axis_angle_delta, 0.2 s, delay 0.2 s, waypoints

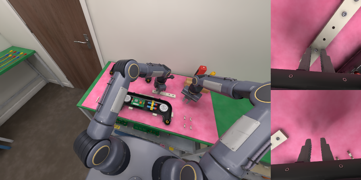R 528 -223 64, 0 0 -100, -49 -87 1, 20. L 579 -14 36, 0 0 -100, -86 -50 0, 20. Base. Camera 46 20 716, 58 17 -80, 29 -96 0

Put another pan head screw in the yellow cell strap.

left position: 0.0 0.0 0.0; gripper: 0.8
base: 0.0 0.0 0.0
